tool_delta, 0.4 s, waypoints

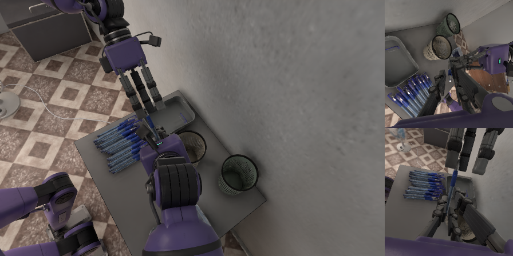R -42 561 252, -19 73 65, 90 -14 42, 9. L -71 508 327, 40 67 -63, 19 -73 -66, 17. Camera 1347, 7 88 47, 100 -8 0

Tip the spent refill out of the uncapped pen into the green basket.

R500500500500500500491 L495510500500500603500
